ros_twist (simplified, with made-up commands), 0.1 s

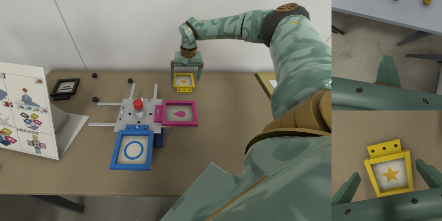R 510 -518 58, 0 -1 -100, 69 72 -1, 110. L 358 518 170, 30 30 -90, 71 -71 0, 0. Base. Head -43 49. Camera 146 -53 493, 48 -45 -76, -68 -73 0

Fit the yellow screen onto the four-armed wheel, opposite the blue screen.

right_twist: {linear: {x: 0.014, y: 0.001, z: -0.070}, angular: {x: 0.00, y: 0.00, z: 0.00}}
right_gripper: {position: 0.110}
left_twist: {linear: {x: 0.000, y: 0.000, z: 0.000}, angular: {x: 0.00, y: 0.00, z: 0.00}}
left_gripper: {position: 0.000}
cmd_vel: {linear: {x: 0.000, y: 0.000}, angular: {z: 0.00}}
head: {pan: 0.00, tilt: 0.00}
